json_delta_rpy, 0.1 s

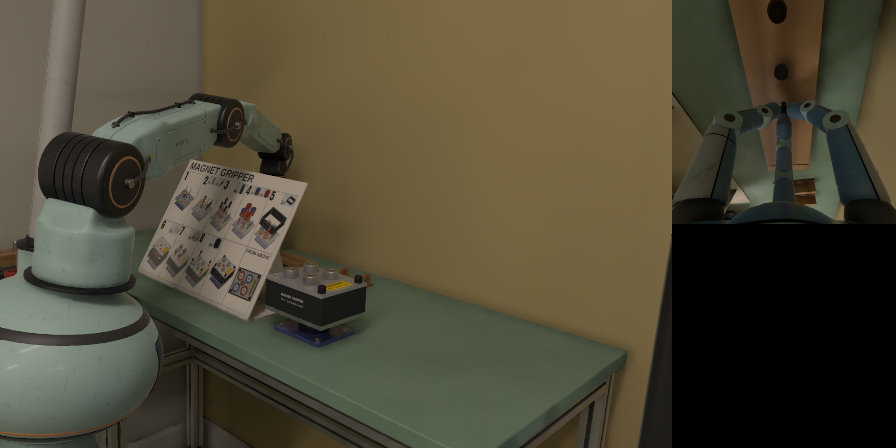R 458 519 49, 1 1 -100, 95 -31 0, 9, tips 0 -13 146, 11 6 146, -11 6 146. Base. Camera -120 -1060 472, 42 88 -22, 90 -43 5

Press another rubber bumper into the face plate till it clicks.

{"arm": {"position": {"x": 0.0, "y": 0.1, "z": 5.1}, "grip": 0.00}}
